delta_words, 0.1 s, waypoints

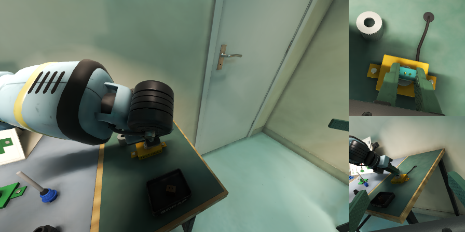R 325 145 149, -85 7 53, 53 19 83, 110. L -88 267 274, -25 81 53, 91 2 41, 21. Base. Camera 331, 0 56 83, 100 0 0

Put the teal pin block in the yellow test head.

R right 0 L down 4 tipaway 0 close 20 B500500500
